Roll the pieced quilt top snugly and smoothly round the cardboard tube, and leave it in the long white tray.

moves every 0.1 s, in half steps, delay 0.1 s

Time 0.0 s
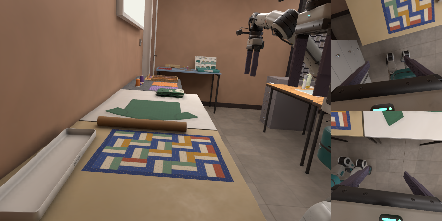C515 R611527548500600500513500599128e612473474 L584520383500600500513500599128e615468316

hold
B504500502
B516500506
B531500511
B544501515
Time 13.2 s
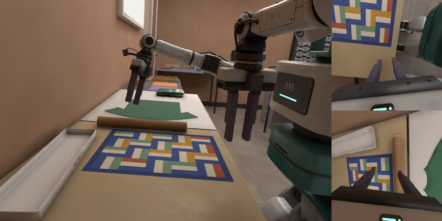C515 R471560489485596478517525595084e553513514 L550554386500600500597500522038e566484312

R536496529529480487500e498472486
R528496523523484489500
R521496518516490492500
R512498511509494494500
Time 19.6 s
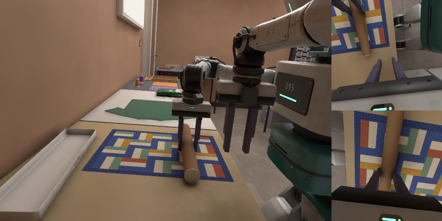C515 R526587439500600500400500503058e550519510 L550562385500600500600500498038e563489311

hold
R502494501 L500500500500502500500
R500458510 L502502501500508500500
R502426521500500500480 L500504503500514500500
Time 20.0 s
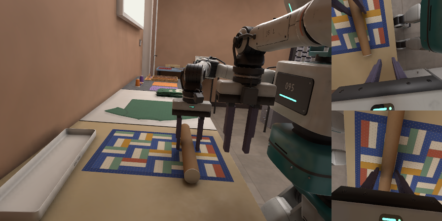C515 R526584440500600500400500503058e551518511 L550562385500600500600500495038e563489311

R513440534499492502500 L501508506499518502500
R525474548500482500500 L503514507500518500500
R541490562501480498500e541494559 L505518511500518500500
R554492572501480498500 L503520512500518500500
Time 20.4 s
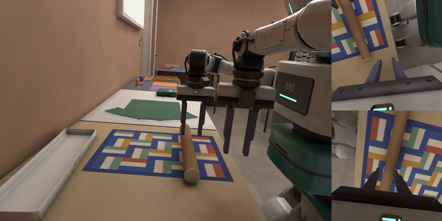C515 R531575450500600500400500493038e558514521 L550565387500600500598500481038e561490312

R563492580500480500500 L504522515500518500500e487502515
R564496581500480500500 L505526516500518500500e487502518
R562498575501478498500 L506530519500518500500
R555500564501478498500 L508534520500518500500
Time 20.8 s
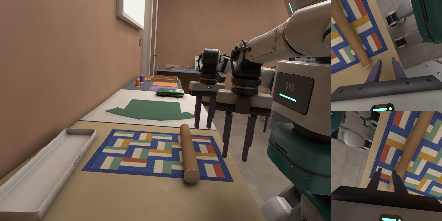C515 R544574466499600499402499479038e570516534 L551570390500600500595500469038e558491315

R544510555501480498500 L506536522500518500500
R538522547501480498500 L508538523500518500500
R531536540501478498500 L508540526500518500500
R525544533501478498500 L508540526502516501500
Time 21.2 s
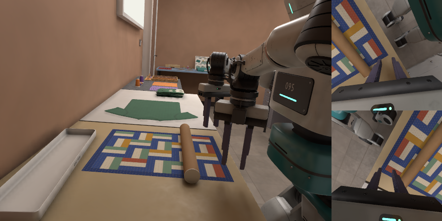C515 R554578478499600499408499461038e588521545 L553579396500600499589500454038e552495323

R515530521 L504524515502510501500
hold
L500500500
hold
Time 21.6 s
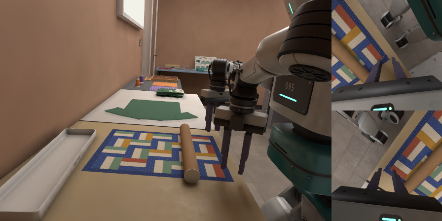C515 R556582481500600500410500456038e591522547 L554582398500600500587500451038e550497325

hold
hold
R500520503500498500500 L499520502
R500538503 L500538503e490512510
R500538503 L500536503e492510511
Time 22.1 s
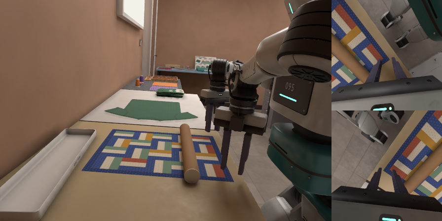C515 R556584481500600500410500456038e591523547 L554584398500600500587500451038e549497325

R500524500 L500524500
R500514500 L500514500
R497508498500500500462 L499508502500500500462
R484506491 L484506508
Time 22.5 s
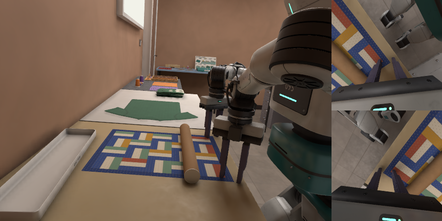C515 R556590481500600500410500456038e592525547 L554590398499600500587501451038e548499327

R471506486 L471506516
R477506491 L476506512
R492506497
hold
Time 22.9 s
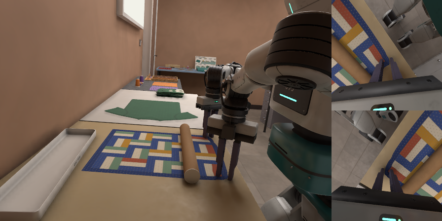C515 R551590479499600500410499456002e587525545 L549590401499600501587501451003e547500329

hold
hold
hold
hold
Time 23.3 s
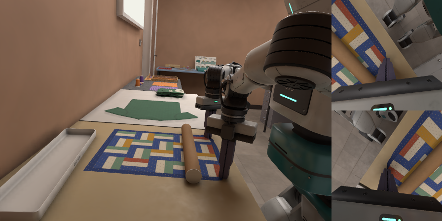C515 R551590479499600500410499456002e587525545 L549590401499600501587501451002e547500329

hold
hold
hold
R500492500501506496500 L498492499499494494500
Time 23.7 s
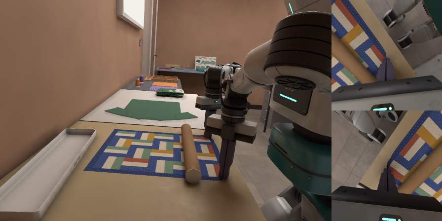C515 R551590479499600500410499456002e587525545 L549590401499600501587501451002e547500329

R494476498501514491500e483486493 L494476501499486492500
R482456497501522488500e473474486 L483456503498478489500
R474446501501528486500 L474446501498472486500
R462444502502530484500 L462444502496470485500
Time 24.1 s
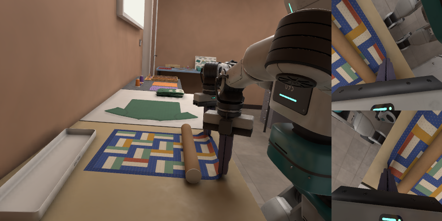C515 R550585479505600500407505465002e584522544 L548585401504600500591496460002e548499328

R450446501503530485500 L450446501496472485500e500488510
R439456503505528486500 L438456500495472486500e496490519
R429468503505528486500 L430468501495470486500e489500529
R422484502505530486500 L422484502493470485500e483510540
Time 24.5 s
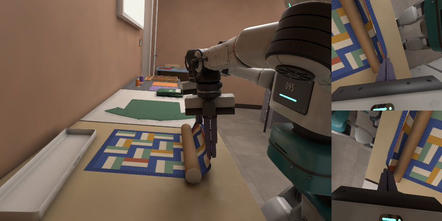C515 R537572479518598499402518489002e571516535 L535572401518598499597482484001e547497332

R420496501508530486500e444486447 L417496502492472487500
R422508502509528487500e445480440 L419508503491472489500
R423516504509528487500 L423516501491472489500
R430526504509528487500 L430526501491470489500
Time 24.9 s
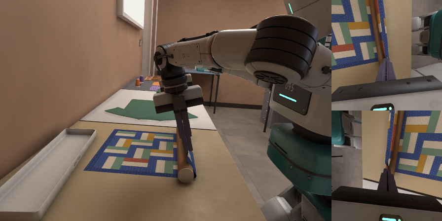C515 R520571480530595499405530513002e559514522 L517572402529596499595471507001e542503345

R443536503511528488500 L442534502489470487500
R460542503511528488500 L460540501488472486500
R476542502512526487500 L477542501487474488500
R497532500512526487500 L497532500487474488500
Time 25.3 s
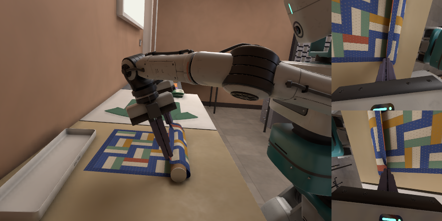C515 R509579480540591498414538535002e550519510 L507579402541591499587462530001e539514359

R517516500514524488500e494500488 L516516499487474488500
R532506501507516493500e507486515 L531504498492484494500
R541502498e519486536 L541502498
R547502500e524490542 L546502498
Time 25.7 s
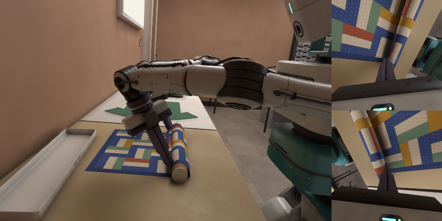C515 R513582480547588498423541549002e551517512 L511582402546589498579459545001e539514355

R547502500 L547502500e503482458
R544500497 L546500498e504480464
R541498498 L543500499e504482471
R530500500 L530502500
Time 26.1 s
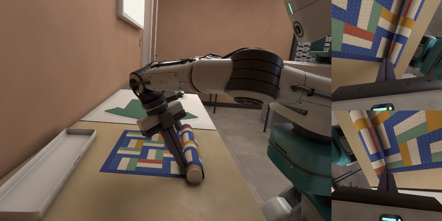C515 R522582480546589498423541549002e556516518 L520582402546589498580459545001e540511348

R519502501501500498518 L519502501501500498518
R504504501 L504502501
R494506501 L493506500
R490506500 L490506500
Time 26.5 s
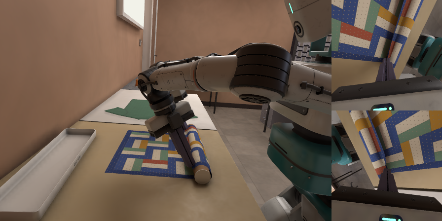C515 R526582480547588499423541550003e557516521 L524582401547588499579459545019e540510346

R490500500499498502500 L490500500
R483480500494490505500 L483478500504510505500
R480458500490482510500 L480458500509518511500
R507450500491478513500 L509450501511522513500
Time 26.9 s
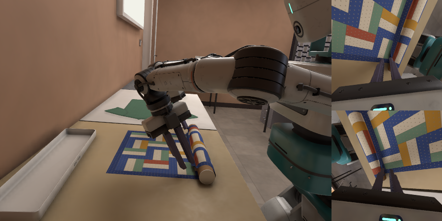C515 R523580480545589498420541544020e557514520 L521580402544590499583460540019e540508346

R543454499492478514500 L543454499511524513500e519454457
R558470495493478520500 L560470502509522519500
R560490492494480523500 L568490505506520522500
R561500487496482522500 L571500507505518524500
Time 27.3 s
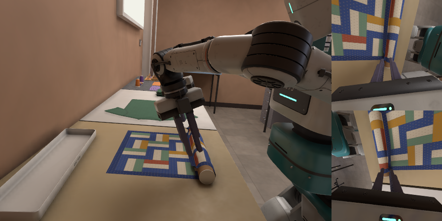C515 R530572479534594500410533529020e565511528 L528572402534594499591467524019e544501339

R561502485498482523500 L573502511502518524500e523464475
R563502481497482525500 L578502515502518524500e521460491
R564504480495482524500 L583504518504518522500e520462500
R566506474496480522500 L588506522505520524500e516462512
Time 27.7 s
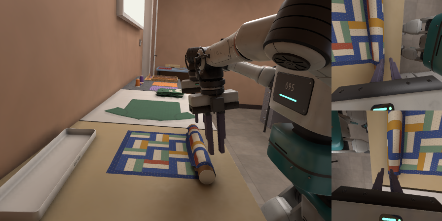C515 R544572476515599501402515516020e576511537 L545572404515599498598485510019e549493333

R562508473498482520500 L584508524505518521500e514464525
R537504483498490513500 L553504516503510512500
L516502505
hold
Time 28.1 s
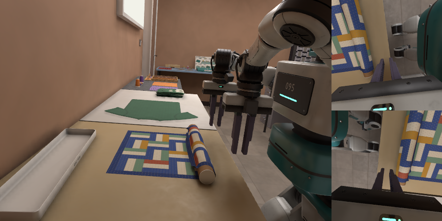C515 R556573471499600500400499504020e582511541 L561573408499600500600501498019e552485337

L498500499500500497500
L500500500
hold
B509500500
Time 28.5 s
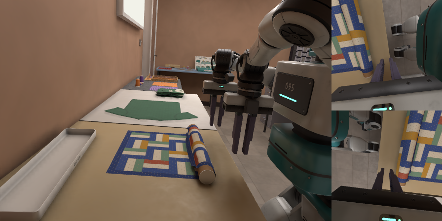C515 R556573471500600500400500504020e582511541 L561573408500600500600500497019e552485337

B525500500
B538500500
B542500500
B535500500
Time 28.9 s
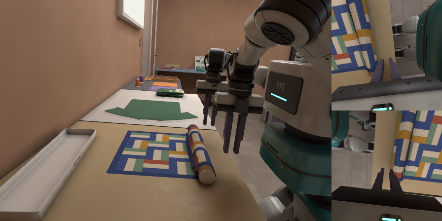C515 R546573471500600500400500504020e573511541 L552573409500600500600500497019e543485337

R503500500 B519500500
hold
hold
hold
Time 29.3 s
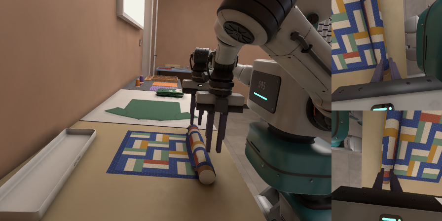C515 R536573471500600500400500504020e562512542 L541573409500600500600500497019e532485337

hold
hold
L503504500
R492500501 L512524501500500503500
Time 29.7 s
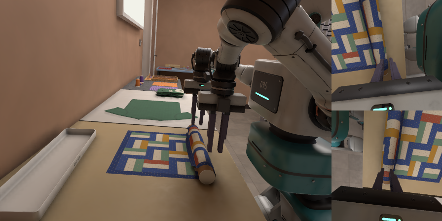C515 R537573471500600500400500504020e563512542 L542573409500600500600500497019e533485337

R483502503 L513540502501500506500
R482502501 L484530501501500506500
R484502501 L453510500
R487502501 L438500500
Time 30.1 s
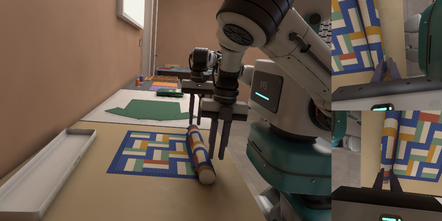C515 R534573472500600500400500504020e562512541 L541579409496600500600504497019e531487338

R492504501500498500500 L436504500e495514494
R494504501 L436504500e495512496
R497508500 L434504499e492516497
R500520500 L434502499e492516501
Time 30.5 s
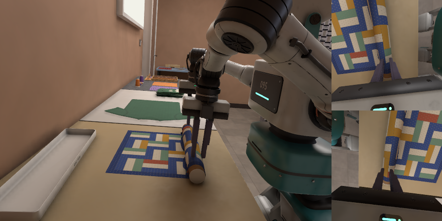C515 R532574472500600500400500503020e561512541 L529579410496600500600504497019e531490337

R498532499 L434500502
R476524500 L436504500
R450508501 L441502499
R439506503 L464488499
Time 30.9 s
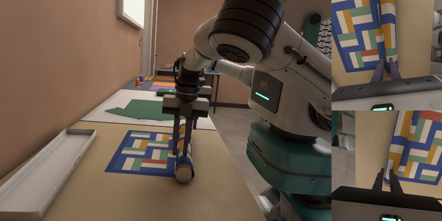C515 R528578472499600500400499503020e559514540 L513578410497600501600503497020e528494338

R436506500 L494472498499500504500
R437506499e472496480 L524472500500500517500
R436502500e474492478 L543490499500500527500e527452497
R436504500 L532520501500500520500
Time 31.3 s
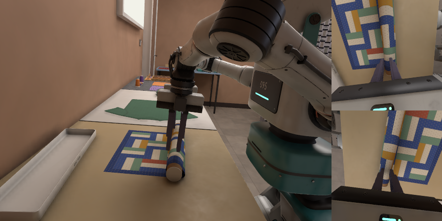C515 R516579472500600500400500503020e554514537 L513574410492600500600508497019e530491337

R436504500 L509540501
R434504499 L476532500
R440500498 L450510501
R466482500 L438498500
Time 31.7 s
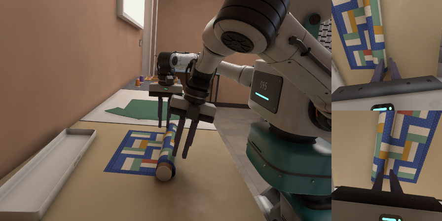C515 R502579472501600500400501503020e548514531 L514580410483598500598517498019e530489338

R494468501 L437498499e493510503
R524474500501500506500 L437498499
R543492499500500507500 L437498499
R533516499 L436496500
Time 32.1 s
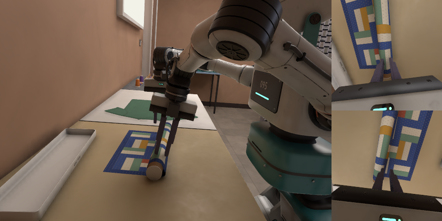C515 R500574472499600500400499503020e548512531 L500579410483599501599517497019e529492339

R510532500 L436498500
R477528501500500500500e492504494 L434502499
R450510501e480496480 L441500499
R438504500 L466486500
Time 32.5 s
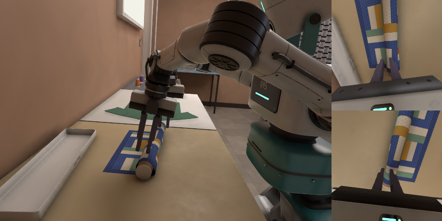C515 R501578473496600500400496503020e548513531 L485577410484599501599516498019e526497343

R436504500 L493468500499500504500e510478500
R436502500 L523472499500500517500
R436504500 L540494499502500528500
R434504499 L533526499502500521500
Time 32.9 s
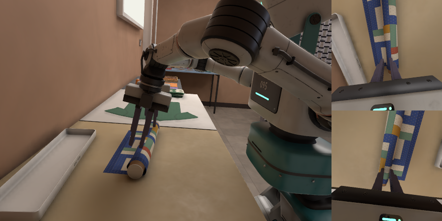C515 R487578473497600500400497503020e541513524 L486573410475597500597525497019e529491340

R434504499 L510550500
R434504499 L476538500
R440498501 L450508501e491514513
R466480500 L440494501e491510516
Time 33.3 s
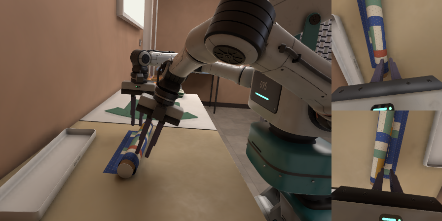C515 R474579473497600500400497503020e536514518 L486580410469595501595531498019e528494340

R494468501501500506500 L437492501e490514517
R523474499501500518500 L438492500
R542492501500500527500e551486566 L438492500
R534520500499500519500e538502550 L437492501
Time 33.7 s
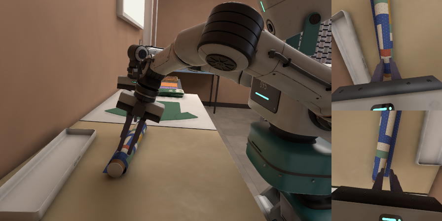C515 R472574473491600501400491502020e537512519 L472578410470595501595530498019e526497344

R510542500e510516517 L437496501
R477534498 L436500500
R450510501 L441500499
R438504500 L464484501
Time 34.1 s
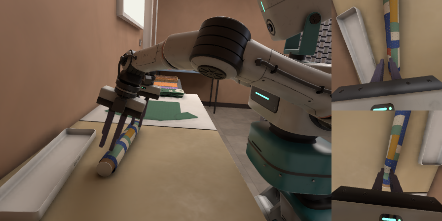C515 R474579473482598500402482503020e541513524 L459577411470595501595530498019e523501350

R441502499500500500500 L493466500500500503540
R464502499 L511474491500500510540
R487508498 L518494486499500514540
L513502489500500510540e510480475
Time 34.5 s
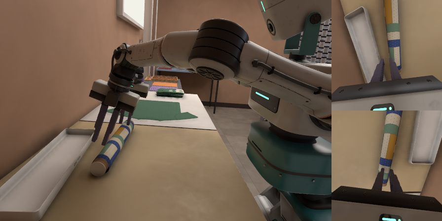C515 R463578473482598500402482503020e535514517 L456572409465594501594535497019e524499348

L505500496500500503540
L500502500500500500528
hold
hold
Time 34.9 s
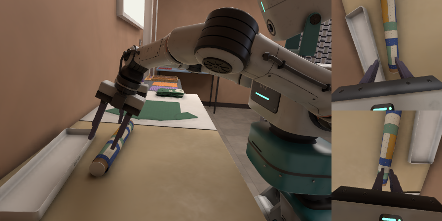C515 R463578473482598501402482503020e536514517 L457572408462593501593538497059e525498347

hold
hold
hold
L522510479500500507500
L541516463499500514500
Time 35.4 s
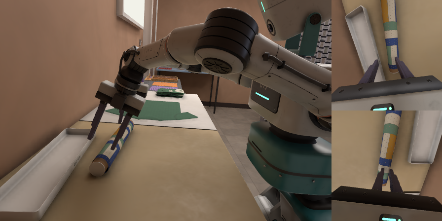C515 R462578473482598500402482503020e536514517 L459573407460592501592540497062e526497344

L532512474
hold
L500502500
hold
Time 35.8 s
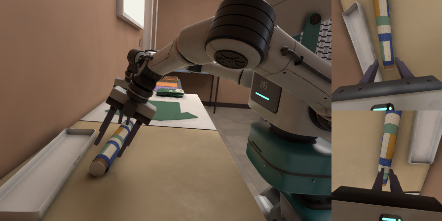C515 R463578473482598500402482503020e536514517 L464575403456590501590544497062e527495339

R500508500
R493508500 L494500501500504500500
R486506499 L489506502500506500500
R488506499 L480528503
R496506499 L475548504
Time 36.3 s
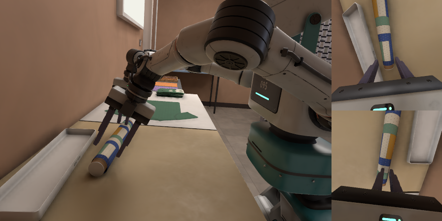C515 R461577473482598500402482503020e534514515 L462576403456590502590544495062e526497339

R498500499 L476548502e488524513
R501494498 L483536500e493516510
R500494500 L490518500e496508505
R500496500 L497504500
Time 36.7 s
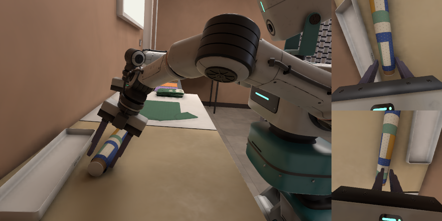C515 R460577473482598500402482503020e534514515 L458584404457590502590543495062e524501341

L500500500
R500500500500500500540 L500502500500500500478
R500500500500500500540 L500500500
R500500500500500500540
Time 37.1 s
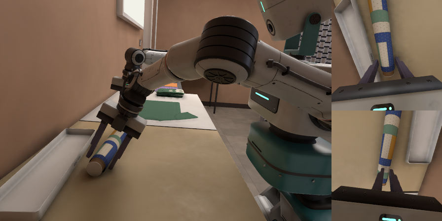C515 R460577473482598500402482503020e534514515 L457585404456590502590544495062e524501341

R500500500500500500540
R500500500500500500526
hold
R502500501500500503500
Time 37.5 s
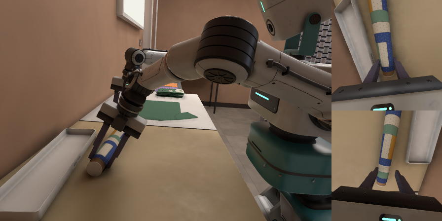C515 R460577473482598500402482503062e534514515 L457585404456590502590544495046e524501342

R509502511501502516500 L500500500502500501492
R516502522502504528500
R521504525501504536500e555500570 L500500500500500500500
R518510523501502533500
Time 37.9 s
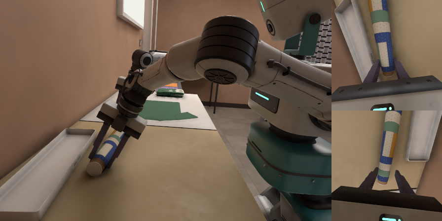C515 R463577476468595502406467504062e543514526 L457585404456590503590544495046e524501341

R499532512499500519500
R480552503499500504500
R482540501
hold
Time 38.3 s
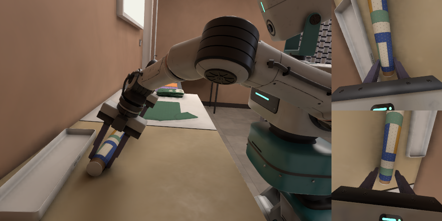C515 R462583479456590502410456505062e545518529 L457585404456590502590544495046e524502341

hold
R500500500500500500477
hold
hold
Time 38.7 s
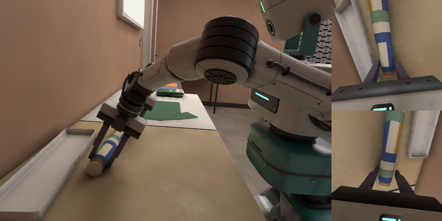C515 R461585479456590502410456505057e545518529 L457585404456590502590544495046e524502341

hold
hold
hold
R500496500 L500496500
R500478500 L500478500
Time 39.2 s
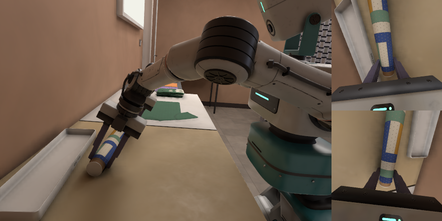C515 R461585479456590502410456505047e545518529 L457585404456590502590544495046e524501341

R497458498 L498458496
R481448481500498500500 L486450482500500500500
R461452465 L470452466500498500500
R450470456500496500500e462482450 L461470455500496500500
